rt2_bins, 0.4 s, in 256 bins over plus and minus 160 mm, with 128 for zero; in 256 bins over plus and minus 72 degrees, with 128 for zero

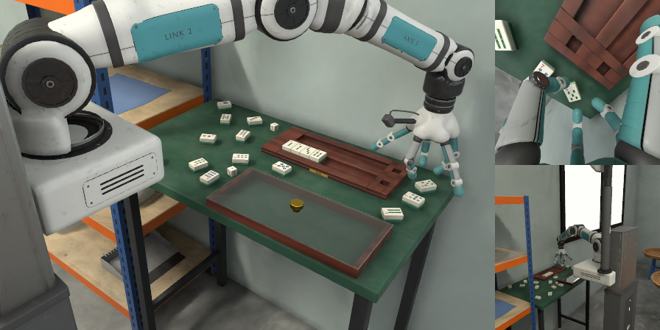R 726 -305 54, 0 1 -100, 98 -20 0, 51, tips 0 -34 146, 113 -37 129, 20 27 147, -20 27 146, -112 -37 129. Base. Camera -209 -632 612, 63 58 -52, 68 -73 1

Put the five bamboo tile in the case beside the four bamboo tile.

0 129 122 121 128 128 128 172 128 128 128 128 128 128 128 128 128 128 128 128 128 128 128 128 128 128
